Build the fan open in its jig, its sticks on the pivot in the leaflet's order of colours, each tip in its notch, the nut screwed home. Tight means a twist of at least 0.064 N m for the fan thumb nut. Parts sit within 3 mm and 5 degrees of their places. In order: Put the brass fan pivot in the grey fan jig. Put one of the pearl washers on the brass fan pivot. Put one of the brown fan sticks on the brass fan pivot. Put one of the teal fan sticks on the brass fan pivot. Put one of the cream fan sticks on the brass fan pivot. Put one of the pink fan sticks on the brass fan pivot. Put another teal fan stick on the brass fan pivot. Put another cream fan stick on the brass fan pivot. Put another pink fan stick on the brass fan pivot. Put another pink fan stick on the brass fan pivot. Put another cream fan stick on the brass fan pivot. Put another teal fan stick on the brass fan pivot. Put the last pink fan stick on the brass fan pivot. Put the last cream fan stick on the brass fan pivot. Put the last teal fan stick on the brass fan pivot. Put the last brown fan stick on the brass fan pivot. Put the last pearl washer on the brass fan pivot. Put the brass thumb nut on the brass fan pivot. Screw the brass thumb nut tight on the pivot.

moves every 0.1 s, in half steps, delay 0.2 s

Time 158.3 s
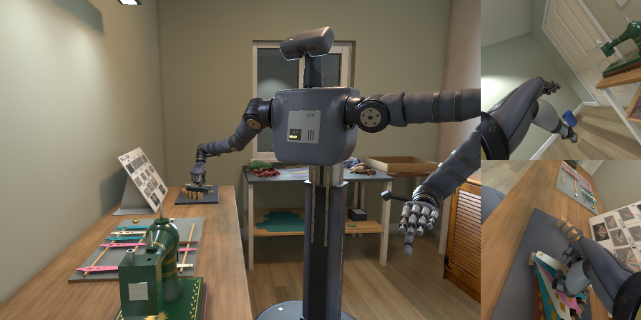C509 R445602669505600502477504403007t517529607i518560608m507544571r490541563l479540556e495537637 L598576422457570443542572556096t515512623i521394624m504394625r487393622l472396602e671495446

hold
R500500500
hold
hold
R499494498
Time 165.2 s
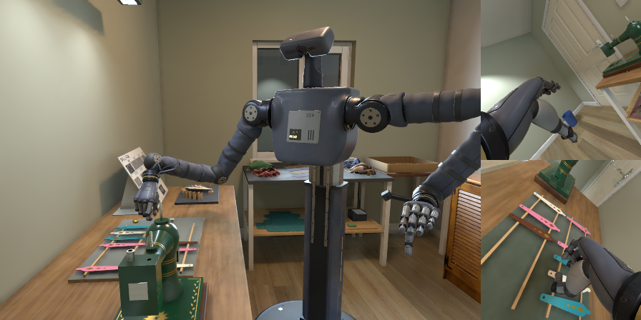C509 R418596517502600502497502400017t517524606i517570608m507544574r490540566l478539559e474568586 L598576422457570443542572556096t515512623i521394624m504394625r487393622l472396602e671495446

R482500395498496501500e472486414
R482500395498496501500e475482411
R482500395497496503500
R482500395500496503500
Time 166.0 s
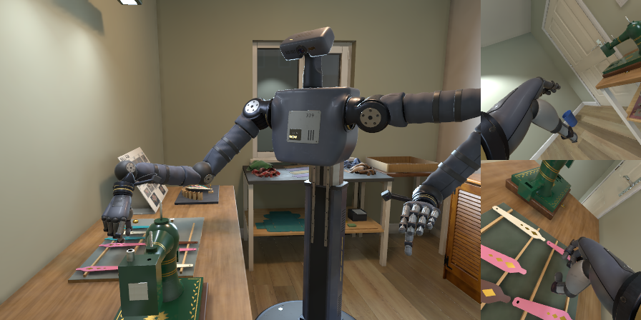C509 R409596471501600502503502400017t517524606i517570608m507544574r490540566l478539559e461558547 L598576422457570443542572556096t515512623i521394624m504394625r487393622l472396602e671495446

R493538454
R497534481
R500524497
R500510500498500501500
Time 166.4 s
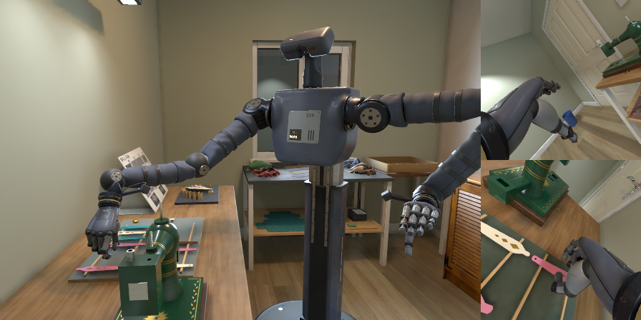C509 R407601454501600502505502400017t517524606i517570608m507544574r490540566l478539559e459547531 L599576422457570443542572556096t515512623i521394624m504394625r487393622l472396602e671495446

hold
hold
R501508502
R501518502
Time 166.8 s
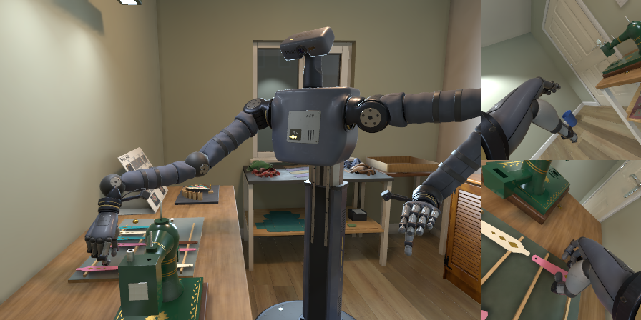C509 R406603454500600502505502400017t517524606i517570608m507544574r490540566l478539559e460547530 L598576422457570443542572556096t515512623i521394624m504394625r487393622l472396602e671495446

R501526502
R498528501
R498526501
R500518500
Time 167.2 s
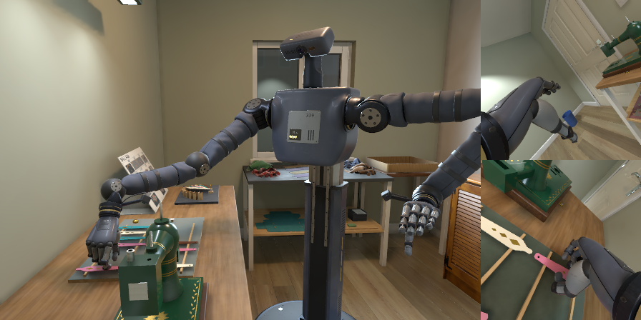C509 R407608454500600502505502400017t517524606i517570608m507544574r490540566l478539559e460547529 L598576422457570443542572556096t515512623i521394624m504394625r487393622l472396602e671495446

R500510500
hold
hold
hold
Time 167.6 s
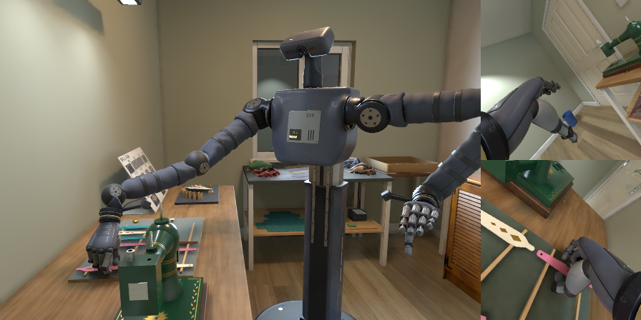C509 R406611454500600502505502400017t517524606i517570608m507544574r490540566l478539559e460546528 L598576422457570443542572556096t515512623i521394624m504394625r487393622l472396602e671495446

Rt501505500i501494500
hold
Ri500494500
Rt500502500i500494500
Ri501494500
Ri501497499
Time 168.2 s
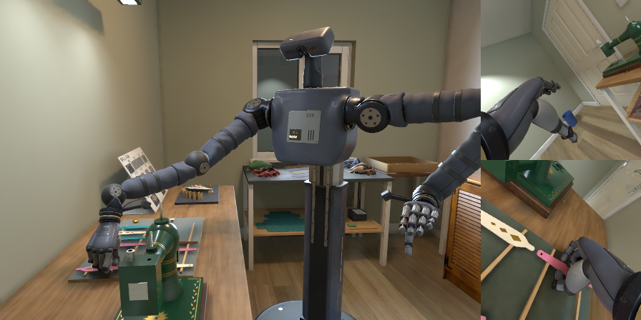C509 R406611454500600501505501400010t518528606i518564608m507544574r490540566l478539559e460546528 L598576422457570443542572556096t515512623i521394624m504394625r487393622l472396602e671495446

Rt499499499m500500499r500500499
Rt500500499m500500498r500500498l501500499
Rt500501499i500498499m500500497r500500497l501501498
Rt501502500
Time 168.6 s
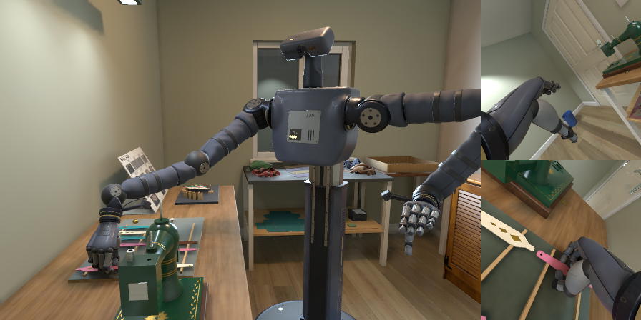C509 R406611454500600501505501400008t518529606i518561608m507544574r490540566l478539559e460546528 L599576422457570443542572556096t515512623i521394624m504394625r487393622l472396602e671495446

hold
Rt500501500m500500499l500500499
R500494500
R500484500
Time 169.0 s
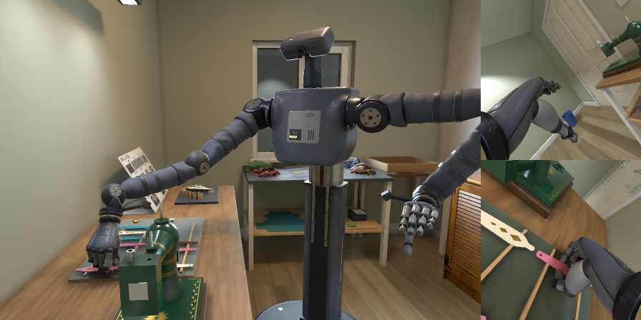C509 R406611454500600501505501400008t518529606i518561608m507544571r490540563l479540557e460546528 L599576422457570443542572556096t515512623i521394624m504394625r487393622l472396602e671495446

R500464503
R502440506
R505434527
R512446561
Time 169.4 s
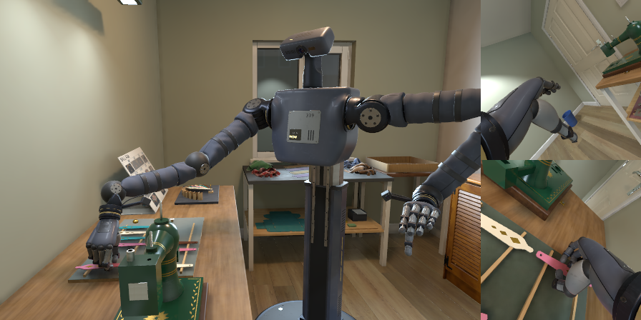C509 R407609454500600502505502400007t518529606i518560608m507544570r490540563l479540557e460547529 L598576422457570443542572556096t515512623i521394624m504394625r487393622l472396602e671495446

R515466589
R517486604
R518498608502502499500
R519502610
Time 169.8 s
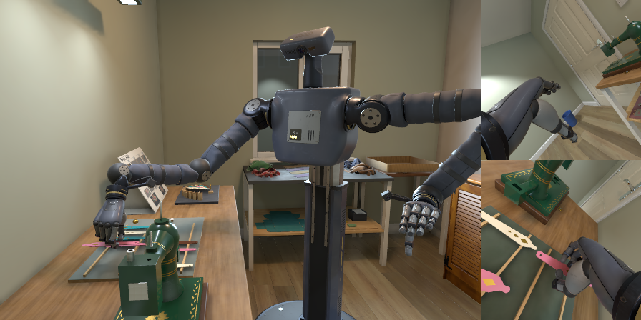C509 R409596466499600501505501400007t518529606i518560608m507544570r490540563l479540557e461556543 L599576422457570443542572556096t515512623i521394624m504394625r487393622l472396602e671495446

R519500610
R519500610499502498500e528524592
R517502611e532520588
R517504611
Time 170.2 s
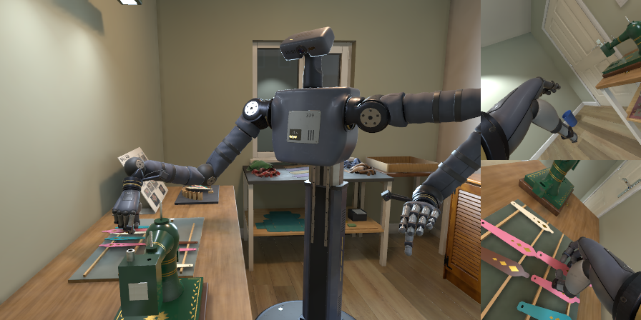C509 R412595486499600502504502400007t518529606i518560608m507544570r490540563l479540557e465564565 L598576422457570443542572556096t515512623i521394624m504394625r487393622l472396602e671495446

R517502611
R519502610502502499500
R519500610
R519500610e544498571
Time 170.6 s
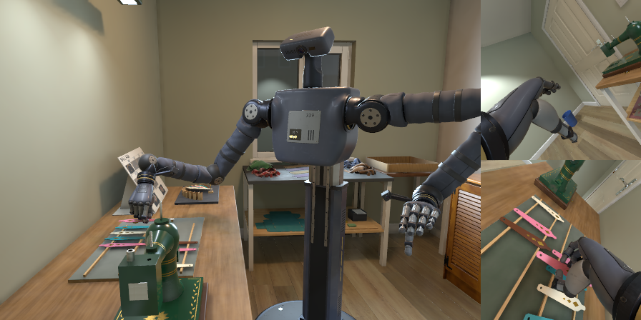C509 R417595513499600501503501400007t518529606i518560608m507544570r490540563l479540557e472568584 L598576422457570443542572556096t515512623i521394624m504394625r487393622l472396602e671495446

R519502610
R519504610502502499500
R518502608
R518500608
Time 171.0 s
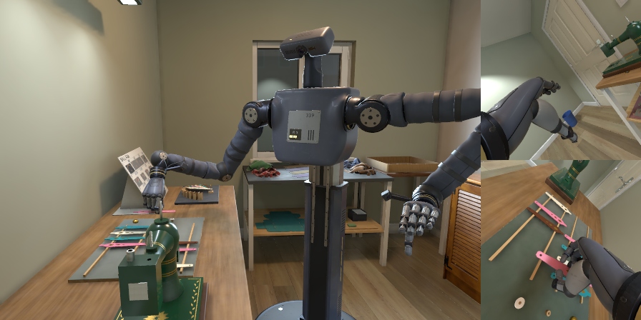C509 R421595536499600501502501400007t518529606i518560608m507544570r490540563l479540557e482567600 L598576422457570443542572556096t515512623i521394624m504394625r487393622l472396602e671495446

R519502610
R519502610502502499500
R518502608e544490534
R518500608
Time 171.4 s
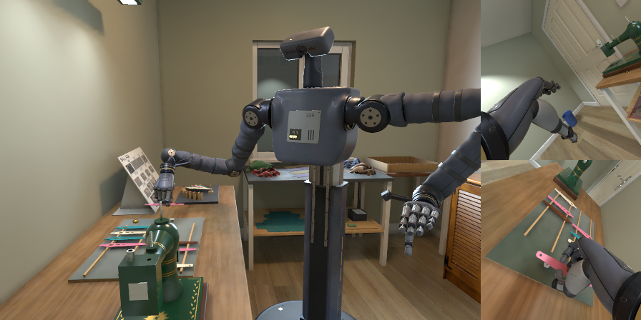C509 R425595560499600501501501400007t518529606i518560608m507544570r490540563l479540557e492565613 L598576422457570443542572556096t515512623i521394624m504394625r487393622l472396602e671495446

R519502607
R519502607500502500500
R520502608
R519500610502502499500
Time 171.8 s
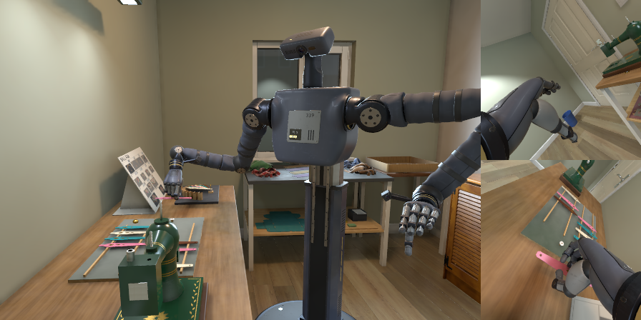C509 R429595584499600501500501400007t518529606i518560608m507544570r490540563l479540557e501562620 L598576422457570443542572556096t515512623i521394624m504394625r487393622l472396602e671495446

R518500608
R518500608
R519500607
R519500607502502499500
